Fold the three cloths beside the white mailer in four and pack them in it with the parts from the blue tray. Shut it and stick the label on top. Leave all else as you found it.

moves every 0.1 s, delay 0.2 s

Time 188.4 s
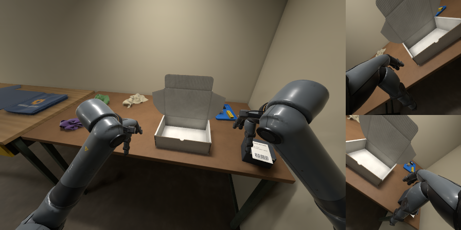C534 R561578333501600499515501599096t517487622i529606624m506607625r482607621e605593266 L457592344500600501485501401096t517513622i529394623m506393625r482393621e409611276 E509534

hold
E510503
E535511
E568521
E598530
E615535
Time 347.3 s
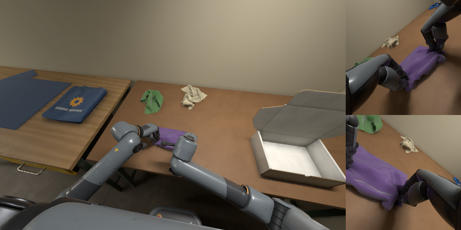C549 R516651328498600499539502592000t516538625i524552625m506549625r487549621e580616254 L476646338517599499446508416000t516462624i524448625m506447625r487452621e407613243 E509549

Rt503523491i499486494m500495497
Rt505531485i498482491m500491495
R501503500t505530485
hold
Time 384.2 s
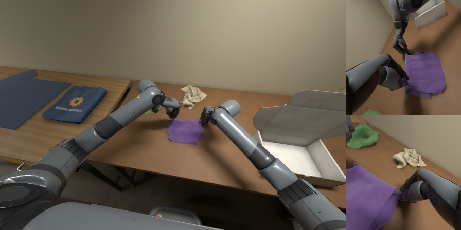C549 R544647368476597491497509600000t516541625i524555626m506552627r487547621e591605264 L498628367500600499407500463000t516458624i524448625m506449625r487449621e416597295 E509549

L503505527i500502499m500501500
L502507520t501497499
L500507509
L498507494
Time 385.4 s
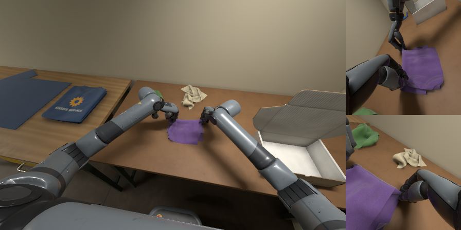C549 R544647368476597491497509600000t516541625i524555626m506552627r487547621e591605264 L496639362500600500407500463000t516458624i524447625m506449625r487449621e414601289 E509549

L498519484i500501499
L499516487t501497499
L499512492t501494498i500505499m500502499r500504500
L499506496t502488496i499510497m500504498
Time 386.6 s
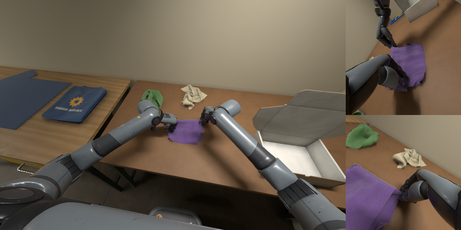C549 R544647368476597491497509600004t517539624i525561626m506558625r486561623e591605264 L495647354500600499407500462002t517460623i524444625m506440626r486439623e411604282 E509549

Rt500483500i501511499m500513500r499509498 L500495500t500516499i501486499m500489498r499491498
R502500499t499493500i500504500m500507500r500503498 L500496500500499501500t500507499r500497498
R503500499 L499496501500499501500
R503500500500501500500r500501500 L500496500500499500500r500499500
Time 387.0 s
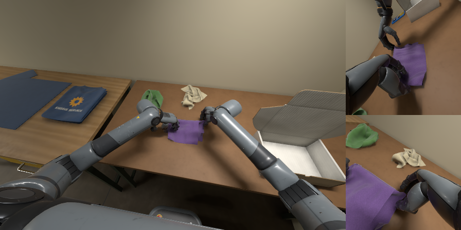C549 R545646367476597491497509600039t517519624i526575625m506575625r485575621e591605264 L495646354500600500408500460038t517480623i526426625m506426624r485425621e411604282 E509549

R502499500 L500496500500499500500
L499497500500499500500
hold
L500500500
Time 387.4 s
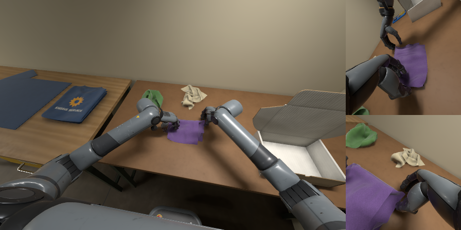C549 R546646367476597491498508600040t516518624i526575625m506575625r485575621e592605264 L495644354500600500409500459040t517481623i526425625m506425624r485425621e410604282 E509549

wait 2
R503492499501498498500 L499493499500498500500
R507484497502496497500 L498486498500496500500
R509475495503495495500 L497480496500494500500
R509473492503494494500 L497477494500492500500
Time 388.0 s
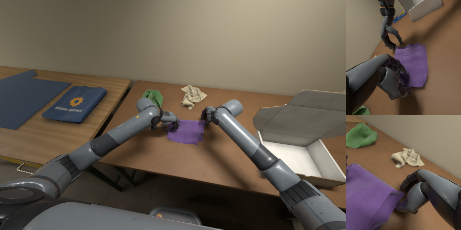C549 R547643367478597492495507600040t516518624i526575625m506575625r485575621e594604263 L494641354500600500410500456040t517481623i526425625m506425624r485425621e410603282 E509549

R506479491503492494500 L497482494500492500500
R502489490503491495500 L498491494500493500500
R498496488503490496500 L499497493500494500500
R495499485502489496500 L499499493500494500500
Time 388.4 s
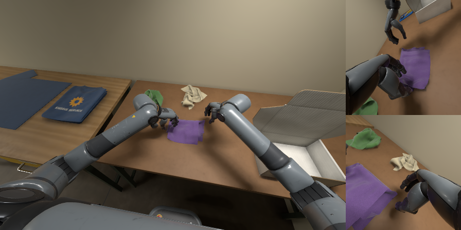C549 R550635364486599495487503599040t516518624i526575625m506575625r485575621e599601261 L493635352500600500415500448040t517481623i526425625m506425624r485425621e408604280 E509549

R493500480502488496500 L499500491499495500500
R491500476502488497500 L500500491500496500500
R488500473502488497500 L500500490500496500500
R485500471502488497500 L500500490500495500500
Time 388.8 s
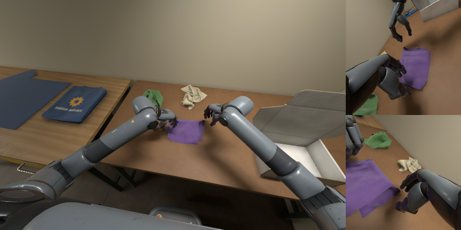C549 R548634356493600497470501595040t516518624i526575625m506575625r485575621e603600256 L493634349500600500419500441040t517481623i526425625m506425624r485425621e407605276 E509549

R481500468502488497500 L500500490500495500500
R479500466501489497500 L500500489500496500500
R481500471501491497500 L501499491500497500500
R485500478501494498500 L501500493500497501500
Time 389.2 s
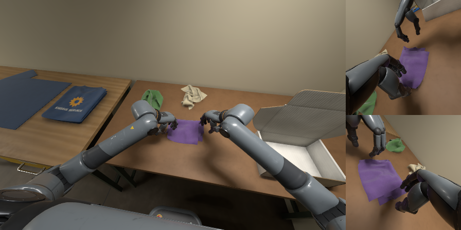C549 R541634343498600499454499589040t516518624i526575625m506575625r485575621e605600249 L493634344500600500424500435040t517481623i526425625m506425624r485425621e407607273 E509549

R492500489500497499500
R497501497
hold
R500500500
